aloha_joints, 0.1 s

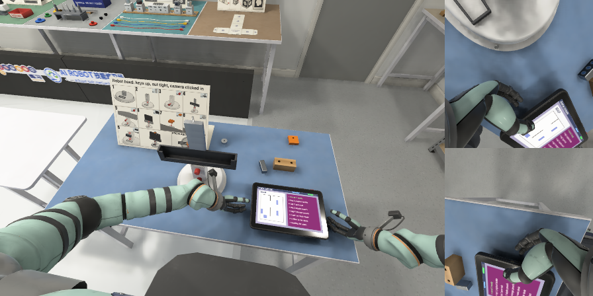R joints 47 67 -112 88 -108 -21 4, 379 -314 47, 63 75 -19, -12 -14 -98, 40, tips 13 13 104, 17 65 105, 4 66 105. L joints 30 29 -68 84 -127 36 -42, 376 -18 49, 21 -96 -18, 4 -18 98, 40, tips 13 -13 105, 18 -65 105, 4 -65 105. Torso joints 348. Base. Camera 86 11 732, 61 10 -79, 16 -99 -1
[0.532, 0.514, -1.180, 1.470, -2.220, 0.631, -0.727, 0.49, 0.013, -0.013, 0.105, 0.018, -0.065, 0.105, 0.004, -0.065, 0.105, 0.823, 1.171, -1.951, 1.531, -1.886, -0.369, 0.074, 0.49, 0.013, 0.013, 0.104, 0.017, 0.065, 0.105, 0.004, 0.066, 0.105, 0.348, 0.000, 0.000, 0.000]

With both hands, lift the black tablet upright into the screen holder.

[0.537, 0.497, -1.182, 1.451, -2.221, 0.630, -0.727, 0.49, 0.012, -0.013, 0.105, 0.018, -0.065, 0.105, 0.004, -0.066, 0.105, 0.823, 1.159, -1.944, 1.525, -1.881, -0.359, 0.069, 0.49, 0.013, 0.013, 0.104, 0.017, 0.065, 0.105, 0.004, 0.066, 0.105, 0.348, 0.000, 0.000, 0.000]
